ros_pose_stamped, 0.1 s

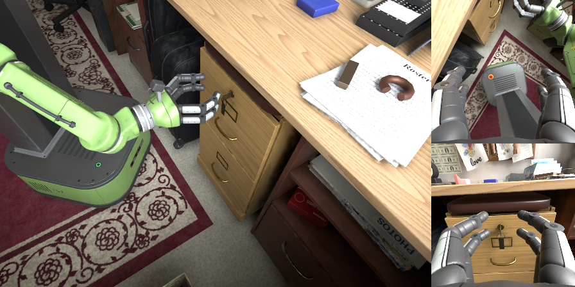R 532 -72 283, 71 70 -1, 70 -71 -3, 50, tips 18 -33 146, 18 33 147, -18 33 147, -18 -33 147. L 298 73 431, 13 -21 -97, -24 -95 17, 126, tips 18 74 147, 18 -74 147, -18 -74 147, -18 74 147. Camera 626 -527 736, -8 57 -82, 98 21 5
right_pose: {position: {x: 0.5324, y: -0.0723, z: 0.2828}, orientation: {x: -0.660, y: -0.259, z: -0.649, w: 0.275}}
right_gripper: {position: 0.0499}
right_thumb: {thumb_x: 0.0184, thumb_y: -0.0328, thumb_z: 0.1462}
right_index: {index_x: 0.0184, index_y: 0.0331, index_z: 0.1466}
right_middle: {middle_x: -0.0184, middle_y: 0.0330, middle_z: 0.1466}
right_ring: {ring_x: -0.0184, ring_y: -0.0330, ring_z: 0.1466}
left_pose: {position: {x: 0.2981, y: 0.0725, z: 0.4309}, orientation: {x: 0.985, y: -0.115, z: 0.078, w: 0.098}}
left_gripper: {position: 0.1261}
left_thumb: {thumb_x: 0.0184, thumb_y: 0.0740, thumb_z: 0.1466}
left_index: {index_x: 0.0184, index_y: -0.0741, index_z: 0.1465}
left_middle: {middle_x: -0.0184, middle_y: -0.0741, middle_z: 0.1465}
left_ring: {ring_x: -0.0184, ring_y: 0.0741, ring_z: 0.1465}

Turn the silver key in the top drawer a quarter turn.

right_pose: {position: {x: 0.5292, y: -0.0701, z: 0.2826}, orientation: {x: -0.652, y: -0.275, z: -0.650, w: 0.277}}
right_gripper: {position: 0.0500}
right_thumb: {thumb_x: 0.0184, thumb_y: -0.0329, thumb_z: 0.1463}
right_index: {index_x: 0.0184, index_y: 0.0333, index_z: 0.1466}
right_middle: {middle_x: -0.0184, middle_y: 0.0333, middle_z: 0.1466}
right_ring: {ring_x: -0.0184, ring_y: -0.0333, ring_z: 0.1466}
left_pose: {position: {x: 0.2981, y: 0.0726, z: 0.4309}, orientation: {x: 0.985, y: -0.115, z: 0.079, w: 0.098}}
